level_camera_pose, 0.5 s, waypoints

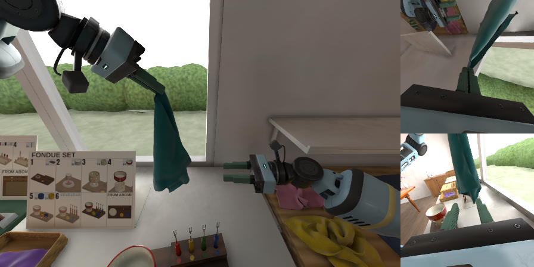R 83 302 307, -98 13 15, 15 -1 99, 40. L -103 60 339, 60 64 49, -77 30 56, 2. Base. Head 0 29. Camera 576, 0 48 88, 100 0 0
R521575327402513515515499599040 L474515335560564549423530556002 B500500500 E500500

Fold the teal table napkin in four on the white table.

R516575325401513504504499600040 L474515331570563532439531573000 E501500
